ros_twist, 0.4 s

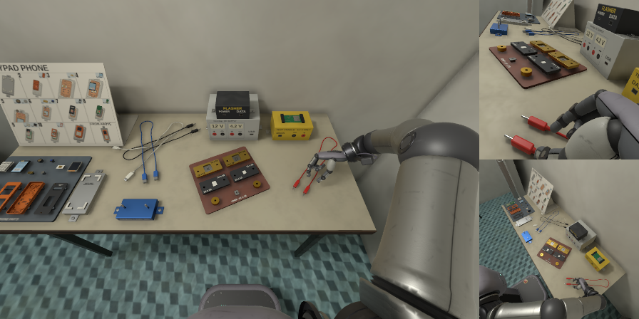R 471 -249 44, -49 38 -79, 61 79 0, 12, tips 13 22 105, 13 56 106, 5 37 62, -9 34 56. Base. Camera 126 -2 586, 61 0 -79, 0 -100 0

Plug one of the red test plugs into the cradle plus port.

twist: {linear: {x: -0.028, y: 0.022, z: -0.026}, angular: {x: 0.00, y: 0.00, z: 0.00}}
gripper: {position: 0.012}
thumb: {thumb_x: 0.000, thumb_y: 0.000, thumb_z: 0.000}
index: {index_x: 0.000, index_y: 0.000, index_z: 0.000}
middle: {middle_x: 0.000, middle_y: 0.000, middle_z: 0.000}
ring: {ring_x: 0.000, ring_y: 0.000, ring_z: 0.000}
cmd_vel: {linear: {x: 0.000, y: 0.000}, angular: {z: 0.000}}
